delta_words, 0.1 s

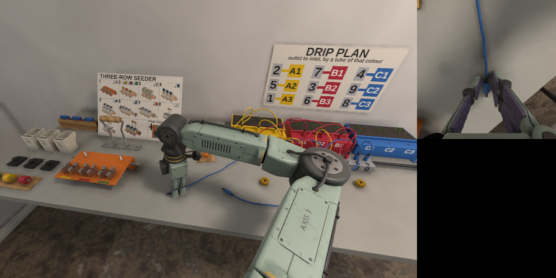R -110 529 396, -6 100 -3, 45 0 -89, 22. Base. Head 9 38. Camera 548, 0 62 79, 100 0 0

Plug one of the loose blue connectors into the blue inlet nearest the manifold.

R down 2 close 22 B500500500
